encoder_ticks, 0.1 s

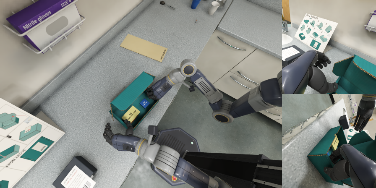R joints -23 11 21 103 34 -87 -94, 459 -71 56, 46 2 -89, -3 100 0, 3, tips 16 38 124, 20 56 125, 4 55 125, -13 54 122, -27 53 109. L joints 49 -18 -49 125 -18 -47 63, 484 179 156, 67 -41 -62, -59 -80 -12, 58, tips 15 -10 125, 21 -83 125, 4 -83 125, -13 -83 121, -28 -86 109. Torso joints 669. Base. Camera 375 218 694, 19 -36 -91, -80 -59 6
1782,2168,2292,3223,2430,1057,981,3,16,38,124,20,56,125,4,55,125,-13,54,122,-27,53,109,2607,1848,1488,3465,1842,1512,2763,58,15,-10,125,21,-83,125,4,-83,125,-13,-83,121,-28,-86,109,669,0,0,2048

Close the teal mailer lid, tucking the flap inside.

1779,2168,2292,3224,2429,1059,983,0,17,71,108,19,32,113,5,48,122,-11,50,120,-27,53,109,2587,1867,1530,3469,1918,1525,2701,58,15,-10,125,21,-84,125,4,-84,125,-13,-84,121,-28,-85,109,669,0,0,2048
